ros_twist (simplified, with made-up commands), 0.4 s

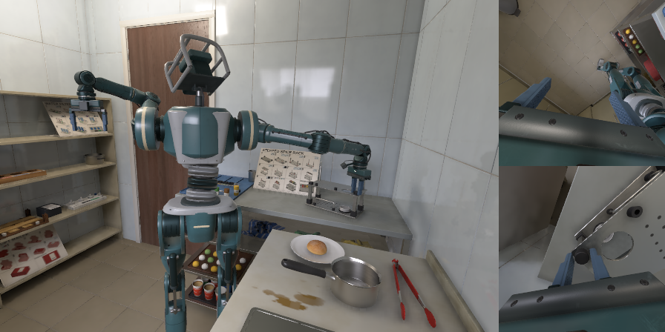R -18 -768 145, 0 0 -100, 99 14 0, 31. L 154 472 425, 0 0 -100, 0 -100 0, 110. Base. Camera -1057 14 519, 95 -21 -22, -21 -98 3

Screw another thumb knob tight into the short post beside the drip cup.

right_twist: {linear: {x: 0.000, y: 0.000, z: 0.000}, angular: {x: 0.00, y: 0.00, z: -1.51}}
right_gripper: {position: 0.018}
left_twist: {linear: {x: 0.000, y: 0.000, z: 0.000}, angular: {x: 0.00, y: 0.00, z: 0.00}}
left_gripper: {position: 0.110}
cmd_vel: {linear: {x: 0.000, y: 0.000}, angular: {z: 0.000}}
